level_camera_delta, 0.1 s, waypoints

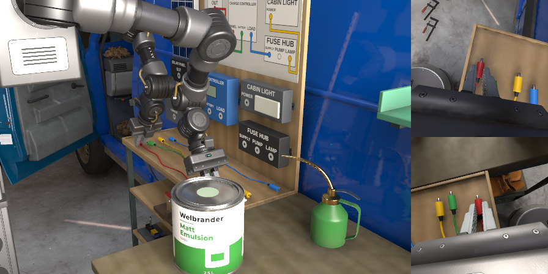R 26 530 1054, 30 82 -49, -85 0 -53, 12. L -245 530 1494, -31 82 49, 85 0 53, 13. Base. Camera 1387, 0 33 95, 100 1 0

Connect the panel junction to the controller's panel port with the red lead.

R494475498500500500488 L495476497499500499487 B500500500
